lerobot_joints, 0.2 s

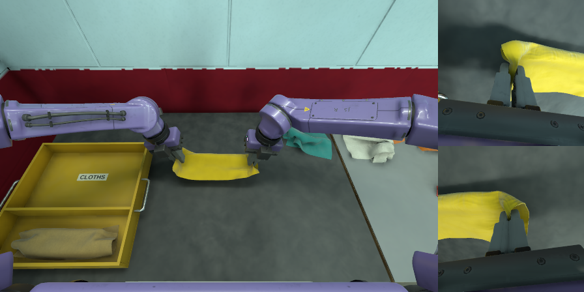R joints 108 40 60 110 83 70 44, 460 -105 87, 0 18 -98, -1 -98 -18, 4. L joints 113 44 53 110 -54 -61 -110, 469 129 85, 0 -27 -96, 0 -96 27, 10. Torso joints 732. Base. Head 0 54. Camera 123 0 638, 58 0 -81, 0 -100 0
{"right_j1.pos": 108.3, "right_j2.pos": 40.4, "right_j3.pos": 60.4, "right_j4.pos": 110.4, "right_j5.pos": 82.9, "right_j6.pos": 70.3, "right_j7.pos": 44.0, "right_grip.pos": 4, "left_j1.pos": 113.4, "left_j2.pos": 44.2, "left_j3.pos": 52.6, "left_j4.pos": 110.2, "left_j5.pos": -53.8, "left_j6.pos": -60.9, "left_j7.pos": -110.3, "left_grip.pos": 11, "t1.pos": 732.0, "forward.pos": 0.0, "left.pos": 0.0, "turn_left.pos": 0.0, "pan.pos": 0.0, "tilt.pos": 54.5}

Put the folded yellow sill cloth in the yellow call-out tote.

{"right_j1.pos": 112.0, "right_j2.pos": 39.6, "right_j3.pos": 63.6, "right_j4.pos": 110.1, "right_j5.pos": 86.5, "right_j6.pos": 74.7, "right_j7.pos": 42.3, "right_grip.pos": 5, "left_j1.pos": 118.7, "left_j2.pos": 48.6, "left_j3.pos": 53.7, "left_j4.pos": 111.5, "left_j5.pos": -46.9, "left_j6.pos": -67.5, "left_j7.pos": -111.9, "left_grip.pos": 6, "t1.pos": 731.9, "forward.pos": 0.0, "left.pos": 0.0, "turn_left.pos": 0.0, "pan.pos": -0.2, "tilt.pos": 54.4}
